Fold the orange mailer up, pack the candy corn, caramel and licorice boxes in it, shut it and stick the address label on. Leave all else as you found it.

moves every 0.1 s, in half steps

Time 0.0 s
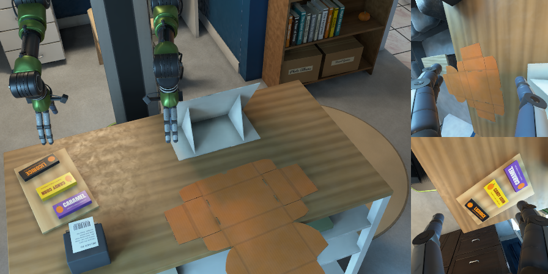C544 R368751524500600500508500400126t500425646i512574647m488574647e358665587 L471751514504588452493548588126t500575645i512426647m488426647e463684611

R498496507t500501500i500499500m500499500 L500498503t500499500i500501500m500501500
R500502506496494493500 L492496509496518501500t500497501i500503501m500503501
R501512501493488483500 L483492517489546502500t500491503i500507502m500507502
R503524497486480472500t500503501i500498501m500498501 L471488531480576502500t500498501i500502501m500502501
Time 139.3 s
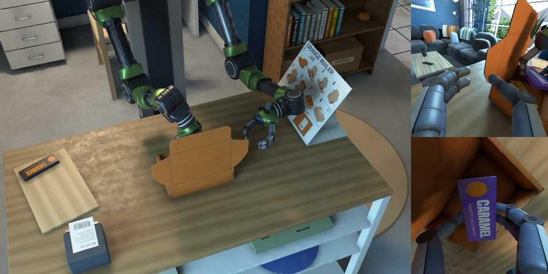C544 R486785520500600500411500545051t500467645i512534646m488534646e430768595 L540774524458516410409500542031t500524645i512476646m488476647e532773639

hold
hold
hold
hold
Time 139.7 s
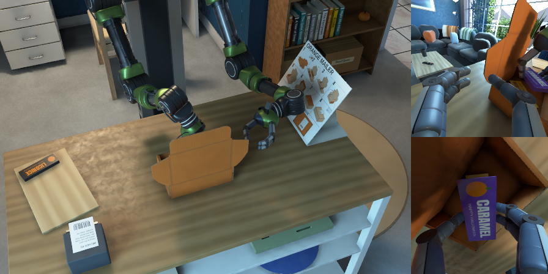C544 R487785521500600500410500545051t500467645i512534646m488534646e431768595 L540774524458516410409500542031t500524645i512476646m488476647e532773639

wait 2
R496496501
hold
R496498501
hold
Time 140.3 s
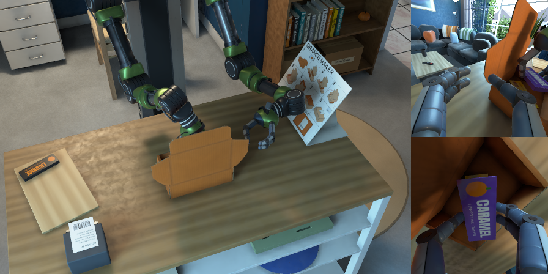C544 R487785521500600500410500545051t500467645i512534646m488534646e431768595 L540774524458516410409500542031t500524645i512476646m488476647e532773639

hold
hold
R499524501
R499552501
R497576503
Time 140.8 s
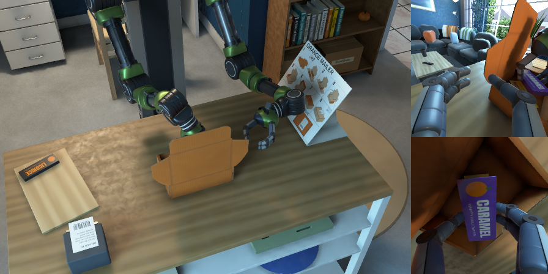C544 R487791521500600500410500545051t500467645i512534646m488534646e430769596 L540774524458516410409500542031t500524645i512476646m488476647e532773639

R497578503
R499562501
R499544501
R499526501
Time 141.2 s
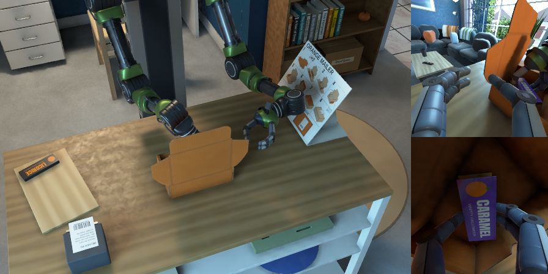C544 R487801521500600500410500545051t500467645i512534646m488534646e428772599 L540774524458516410409500542031t500524645i512476646m488476647e532773639

R499514501t500512498i500489499m500489499
R499506501t500504500i500496500m500496500
Rt500499500i500501500m500501500
Rt500498500i500502500m500502500
